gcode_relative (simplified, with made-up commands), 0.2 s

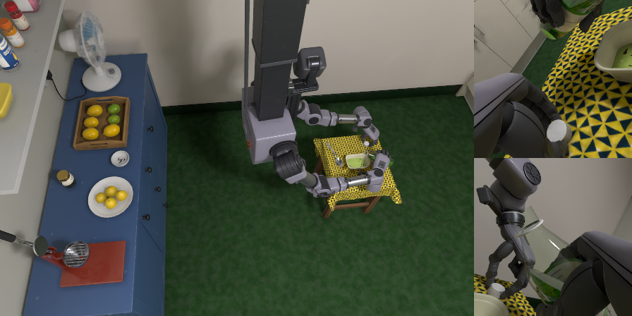R 650 -50 540, 36 63 -69, 47 51 72, 28, tips 15 21 123, 22 63 124, 5 64 124, -13 73 121, -35 78 110. L 669 82 465, 0 0 -100, -71 71 0, 21, tips 15 -26 123, 22 -64 125, 5 -60 125, -12 -43 56, -28 -40 51. Base. Camera -301 -901 2291, 9 49 -87, 98 -20 -1

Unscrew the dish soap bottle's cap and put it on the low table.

T1 G91 G1 X0.0 Y0.0 Z0.0 A0.0 B0.0 C0.0 S12.7
T2 G91 G1 X0.0 Y0.0 Z0.0 A0.0 B0.0 C0.0 S6.3
